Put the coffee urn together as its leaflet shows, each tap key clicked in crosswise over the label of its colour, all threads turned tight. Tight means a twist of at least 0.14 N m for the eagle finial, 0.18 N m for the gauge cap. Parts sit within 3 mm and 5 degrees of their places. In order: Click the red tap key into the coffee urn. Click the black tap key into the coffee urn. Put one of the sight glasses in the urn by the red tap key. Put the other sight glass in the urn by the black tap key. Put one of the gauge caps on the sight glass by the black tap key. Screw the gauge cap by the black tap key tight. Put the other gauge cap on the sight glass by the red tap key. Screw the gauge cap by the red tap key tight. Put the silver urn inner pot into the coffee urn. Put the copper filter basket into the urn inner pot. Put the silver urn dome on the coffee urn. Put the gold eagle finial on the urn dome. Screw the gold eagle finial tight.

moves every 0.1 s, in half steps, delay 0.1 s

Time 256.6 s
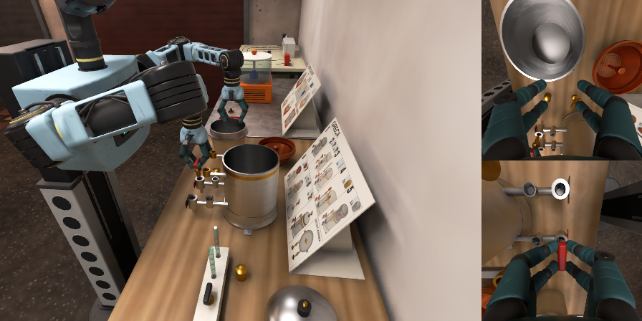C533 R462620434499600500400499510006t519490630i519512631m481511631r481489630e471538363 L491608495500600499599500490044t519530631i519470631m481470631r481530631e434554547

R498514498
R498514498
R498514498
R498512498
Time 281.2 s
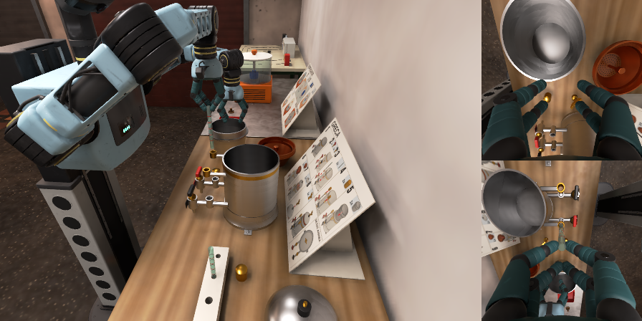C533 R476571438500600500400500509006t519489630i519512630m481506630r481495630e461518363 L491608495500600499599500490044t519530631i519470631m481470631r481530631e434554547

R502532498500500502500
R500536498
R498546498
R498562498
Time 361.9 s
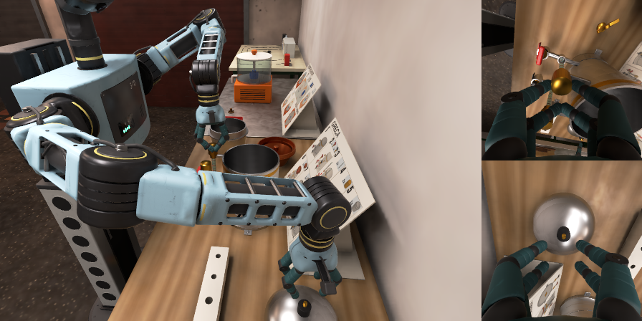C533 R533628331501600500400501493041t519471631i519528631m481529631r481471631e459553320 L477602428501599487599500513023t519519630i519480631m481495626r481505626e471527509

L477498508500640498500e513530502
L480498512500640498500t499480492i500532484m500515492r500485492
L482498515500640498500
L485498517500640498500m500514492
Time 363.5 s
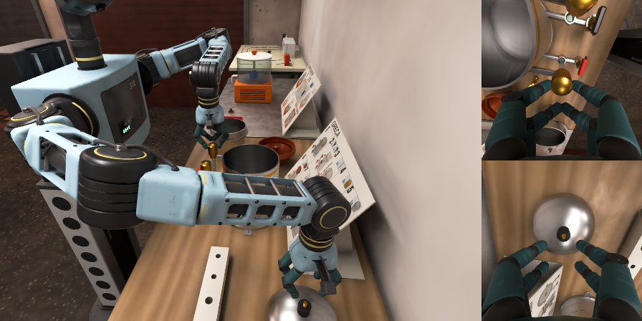C533 R533628332501600500400501493041t519471631i519528631m481529631r481471631e459553320 L476602437500599512400500502023t519520630i519480631m481494626r481505626e478541507

L515498493500640500500
L514498489500640500500
L512498488500638500500t500482493r500488493e498508511
L508498486498626500500
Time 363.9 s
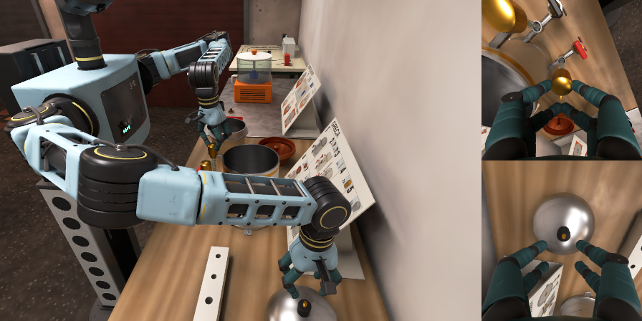C533 R533628332501600500400501493041t519471631i519528631m481529631r481471631e459553320 L480602436509599508434500575023t519520630i519480631m481494626r481505626e478544507

L504498487500606498500
L501498492500570500500
hold
hold
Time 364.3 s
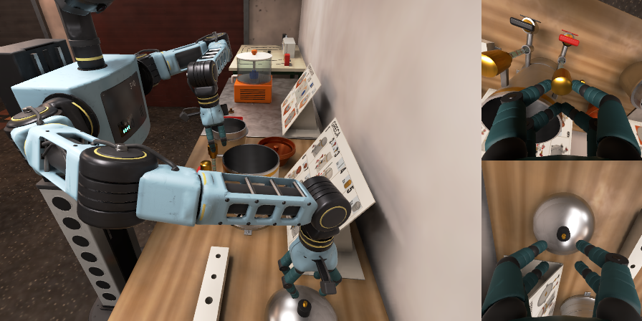C533 R533628332501600500400501493041t519471631i519528631m481529631r481471631e459553320 L481602433512599502485500599024t519520630i519480631m481494626r481505626e478545509

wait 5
L496496503
hold
hold
L496496503500498500500t500486495i500523490m500509495r500491495
L496496503500490500500t500495499i500508498m500503499r500497499
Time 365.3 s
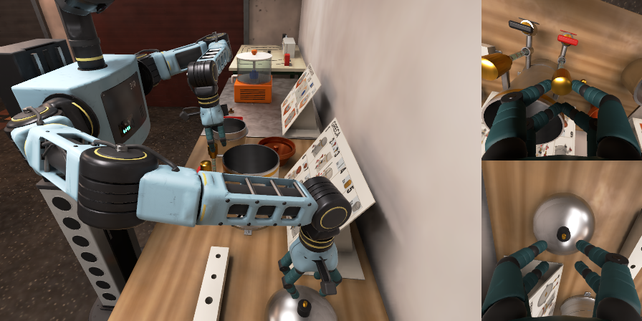C533 R533628331501600500400501493041t519471631i519528631m481529631r481471631e459553320 L481602433512599502487500599024t519520630i519480631m481494626r481505626e478545509

L495496507500466500500t500501500i500499500m500499500r500501500
L495496509500440500500t500503500i500497500m500497500r500503500
L492498514500406500500t500504500i500496500m500496500r500504500
L491498516500382500500e501486494
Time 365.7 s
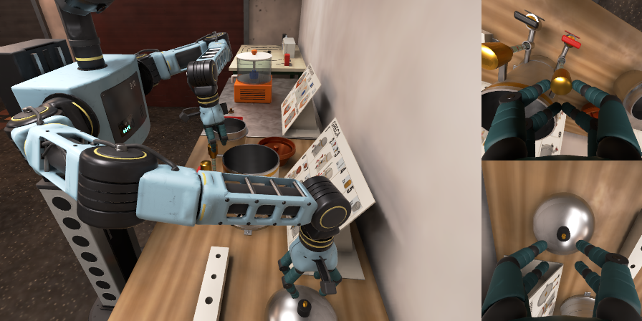C533 R533628332501600500400501493041t519471631i519528631m481529631r481471631e459553320 L480602434511599504465500594030t519522631i519476631m481492626r481508627e478545508

L484500515500368500500t500501500
L482500513500362500500i500501500m500491503r500510503
L479500510500360500500i500501500m500489504r500512504
L479500508500360500500m500489503r500511503e498490500
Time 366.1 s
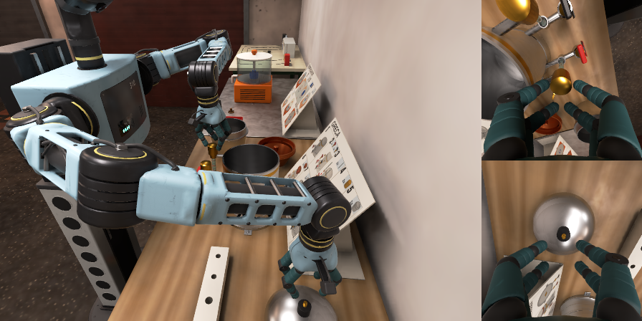C533 R533628332501600500400501493041t519471631i519528631m481529631r481471631e459553320 L478602437505599511410500543033t519524631i519475631m481486628r481514628e478543507

L480498501500360500500m500492502r500508502e498488498
L480498499500360500500e496488503
L481498493500360500500m500497501e497492505
L480500491500360500500e495492507
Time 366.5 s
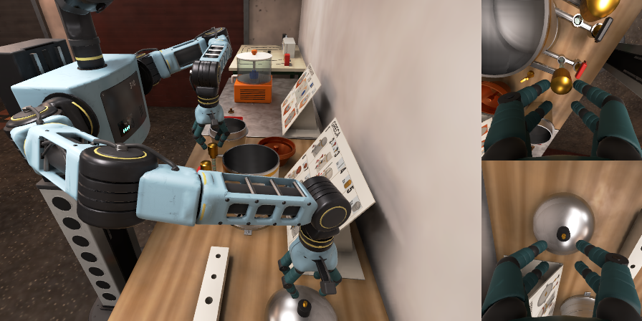C533 R533628332501600500400501493041t519471631i519528631m481529631r481471631e459553320 L474602437495599511407500463032t519524631i519476631m481477630r481523631e478541507

L484500489500360500500e493488507
L487500486500360500500
L491498483498360500500
L493498481498360500500
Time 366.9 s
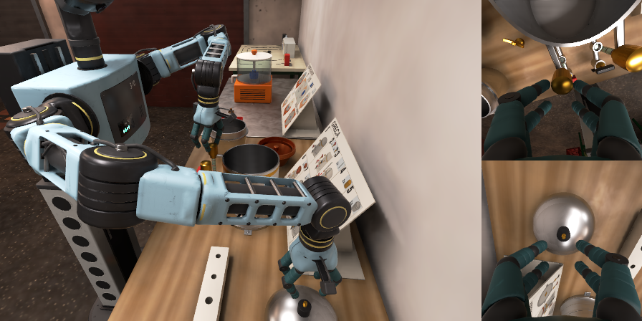C533 R533628332501600500400501493041t519471631i519528631m481529631r481471631e459553320 L472602434489599504464500407032t519524631i519476631m481476631r481524631e477539508

L499498482500360500500
L503500481500360500500e491480506
L507500483500360500500e489474504
L509498484500360500500e489472504
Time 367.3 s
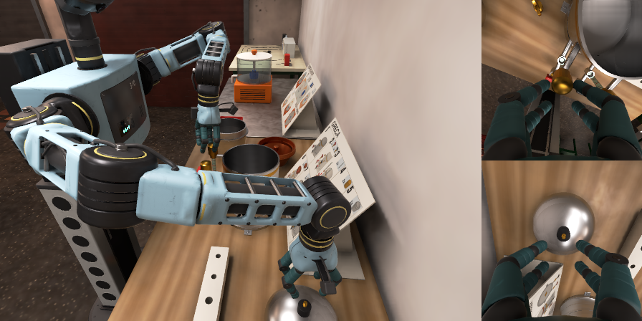C533 R533628332501600500400501493041t519471631i519528631m481529631r481471631e459553320 L472602431489599495544500410032t519524631i519476631m481476631r481524631e475537509

L512498490500360500500e488474502
L515498491498360500500e488472500
L518500497498360500500e486468498
L516498499498360500500
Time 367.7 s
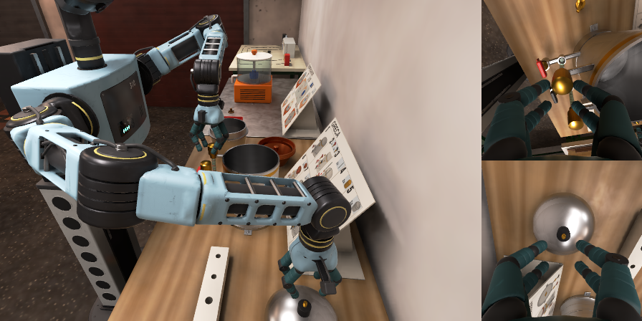C533 R533628332501600500400501493041t519471631i519528631m481529631r481471631e459553320 L475602428497599488596500471032t519524631i519476631m481476631r481524631e473532510

L517498503500360500500
L517498505500360500500
L516500511500360502500
L513500514500362500500
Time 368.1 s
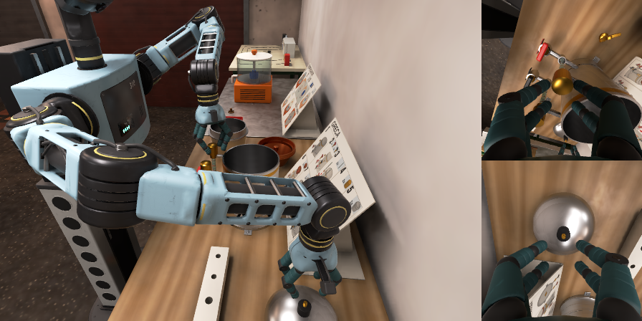C533 R533628332501600500400501493041t519471631i519528631m481529631r481471631e459553320 L478602429506599489586500550032t519524631i519476631m481476631r481524631e471526508

L509498515500374500500e488466478
L504498513500394500500e488468480
L504498510500432500500
L501500506500466500500
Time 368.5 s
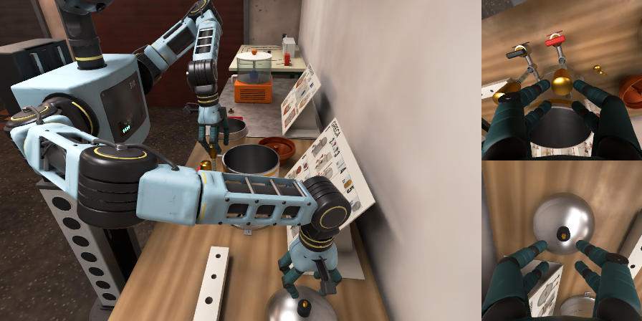C533 R533628332501600500400501493041t519471631i519528631m481529631r481471631e459553320 L480602431511599496533500594032t519524631i519476631m481476631r481524631e469520505

hold
hold
hold
Lt500496500i500505500m500505500r500496500
L498498502500502498500
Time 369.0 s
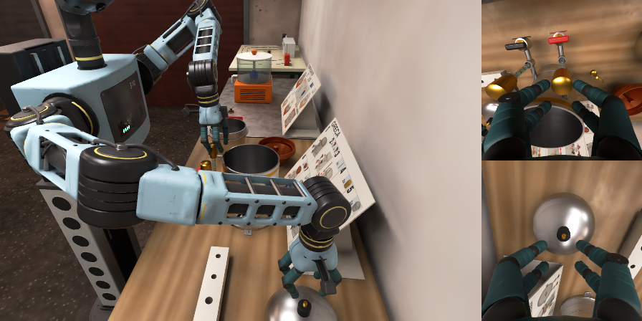C533 R533628332501600500400501493041t519471631i519528631m481529631r481471631e459553320 L481602432512599497524500597032t519524631i519476631m481476631r481524631e468519504

L498498500500510498500t500496500i500505500r500496500
L498498498498520498500t500501500i500500499m500504500r500496500
L495500497500542500500t500489496i500519493m500517494r500484494
L493500493500564500500t500476489i500536481m500533482r500468483
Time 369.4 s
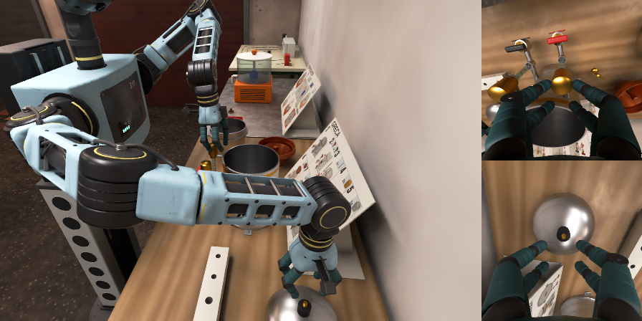C533 R533628332501600500400501493041t519471631i519528631m481529631r481471631e459553320 L481602431512599496531500595028t519522631i519478631m481482631r481519631e468519505

L490500490500598500500t500468482i500546468m500540470r500460471
L486498488500624500500t500470485i500544471m500527480r500472480
L482496489500642500500t500471486i500543472m500525482r500474482e514536520
L478496492500648498500t500473487i500542474m500524484r500476484e513536514
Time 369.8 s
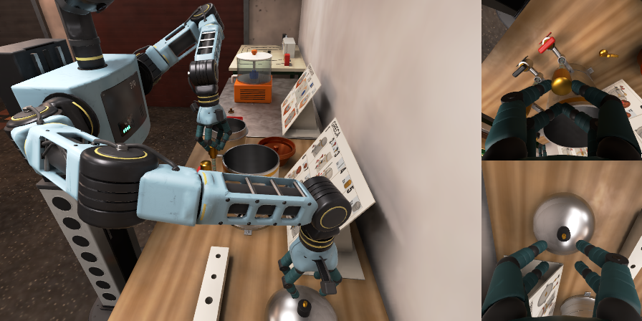C533 R533628332501600500400501493041t519471631i519528631m481529631r481471631e459553320 L479602429508599490578500563023t519519630i519480631m481496625r481505625e470524507

L475496496500650498500t500473488i500541475m500523485r500477485e512536512
L476496500500650498500t500474488i500540476m500522485e514536510
L477496506502652500500i500539477m500522485r500478486e515534504
L477498510502652500500t499475489i500538478m500521486r500479487e514530502
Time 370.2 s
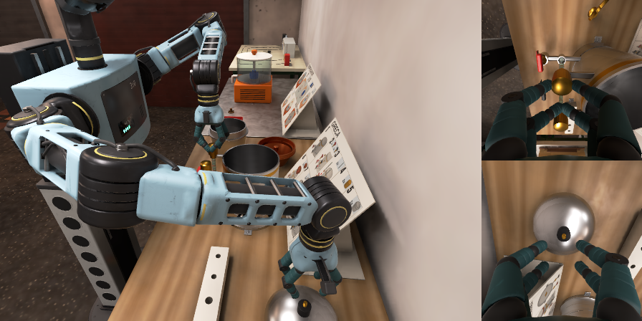C533 R533628332501600500400501493041t519471631i519528631m481529631r481471631e459553320 L475602428498599487598500480023t519520630i519480631m481496626r481505626e472530510

L480498516502652498500i500537479m500520487r500480487
L483498519500650498500t499476490i500537480m500519488r500480488
L487498520500650498500t500476490i500536480r500481488
L492498522500650500500
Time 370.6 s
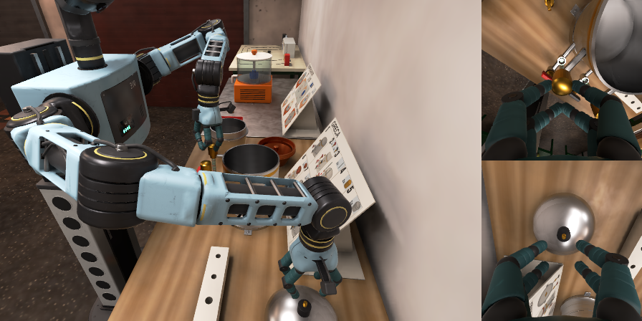C533 R533628331501600500400501493041t519471631i519528631m481529631r481471631e459553320 L472602431490599494546499411023t518520630i519481631m481495626r481506626e474535510

L496498523502650500500t500476490i500535481m500518489r500481489e512518488
L500498522502650500500r500482489e510512488
L506498521500652498500t500477490i500534482e507510493
L509498519500652498500e507512493
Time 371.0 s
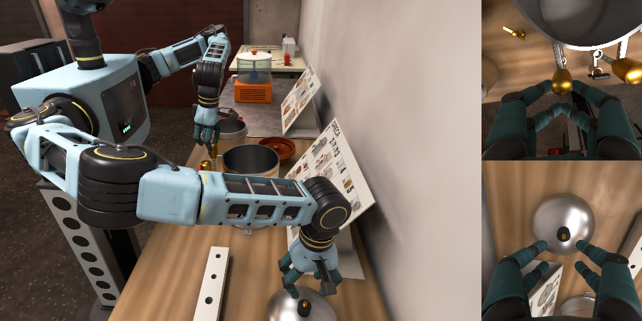C533 R533628331501600500400501493041t519471631i519528631m481529631r481471631e459553320 L472602434489599505461500408023t519520630i519481631m481495626r481506626e476539508

L513498516500652498500e507514491
L516498511500650500500e505510495
L517498507500650500500
L519498503500650500500
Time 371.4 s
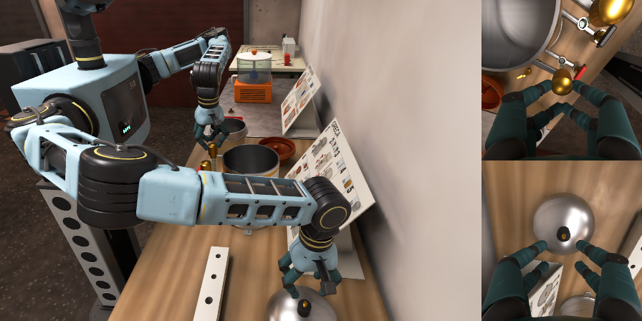C533 R533628332501600500400501493041t519471631i519528631m481529631r481471631e459553320 L475602437497599511404500472023t519520630i519480631m481495626r481506626e477541507

L518498499500650498500
L517498495500652498500e500510502
L514496489502652498500e501508504
L512496488502648498500e499510506
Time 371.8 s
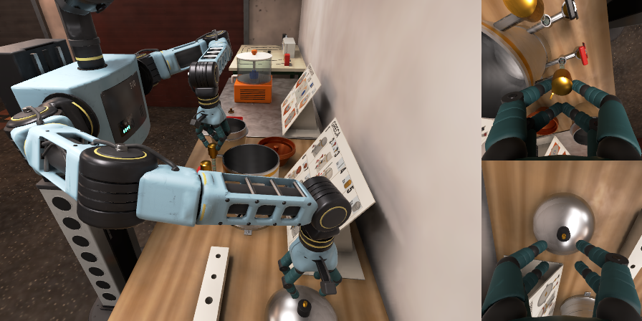C533 R533628332501600500400501493041t519471631i519528631m481529631r481471631e459553320 L479603436507599509418500557023t519520630i519480631m481495626r481506626e478543507

L508498486500632500500e498510511
L504498489500610500500
L501498492500572500500
hold
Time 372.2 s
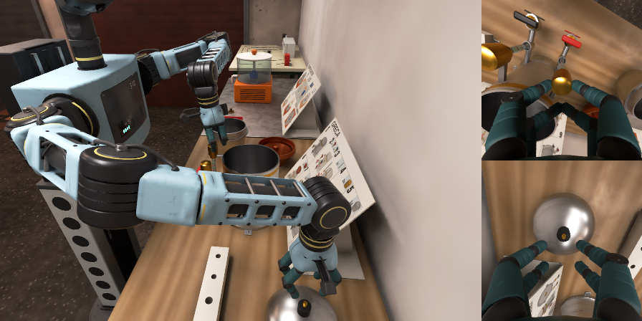C533 R533628332501600500400501493041t519471631i519528631m481529631r481471631e459553320 L481602434512599502478500598023t519520630i519480631m481495626r481506626e478544509

Lt500478491m500517490r500483490
hold
hold
L498498502500496500500t499483494i501527488m500513493r500487493
L499498504500488500500t500494498i500510497m500505498r500495498
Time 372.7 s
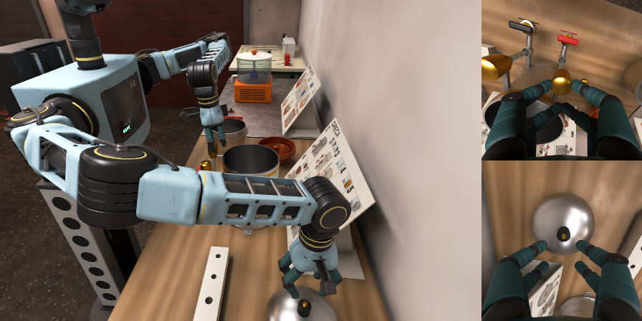C533 R533628332501600500400501493041t519471631i519528631m481529631r481471631e459553320 L481603433512599501487500599023t519520630i519480631m481495626r481506626e478545509

L497498507500466500500t500501500i500499500m500499500r500501500
L496498511500440500500t500503500i500497500m500497500r500503500
L492498514500408500500t500504500i500497500m500496500r500504500
L489498516500382500500
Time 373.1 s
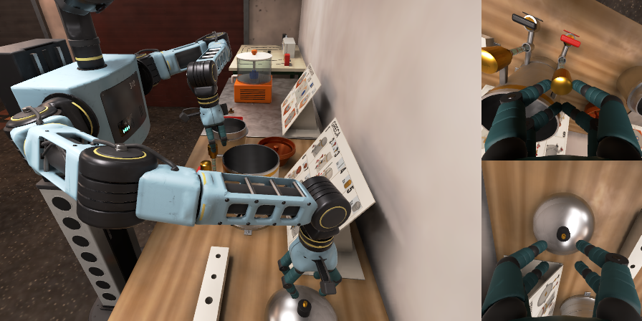C533 R533628332501600500400501493041t519471631i519528631m481529631r481471631e459553320 L480602434512599503471500596028t519522630i519478631m481493627r481508627e478544509

L484500515498368500500t500501500e501488492
L482500513498362500500t500498500m500492502r500507502e499486494
L482500511500360500500t500499501m500489503r500510503e499488496
L479498508500360500500m500488504r500511504e499492496
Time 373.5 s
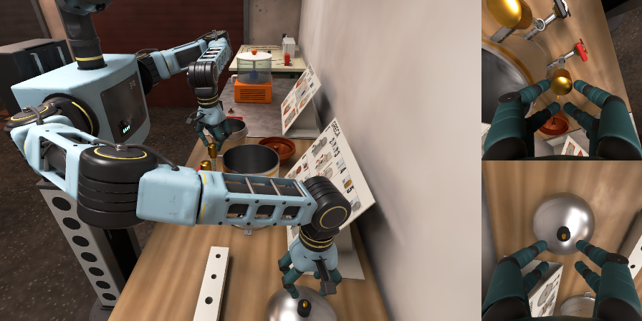C533 R533628332501600500400501493041t519471631i519528631m481529631r481471631e459553320 L478602436507599510415501553032t519524630i519476631m481489627r481511627e478543507

L478498504500360500500t500501501m500491503r500509503e499494496
L479498497498360500500e498494500
L481500493498360500500m500497501e496492503
L482500491498360500500m500498500r500502500e495490505
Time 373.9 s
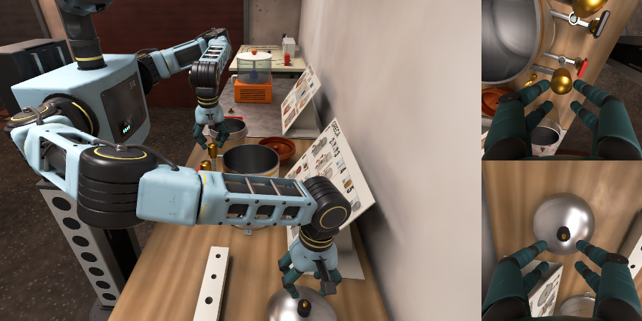C533 R533628332501600500400501493041t519471631i519528631m481529631r481471631e459553320 L475602437497599511404501474032t519524631i519476631m481478631r481522631e478541507

L484500489500360502500e495490507
L487498486500360502500r500501500e493486507
L489498484498360500500
L493498481498360500500
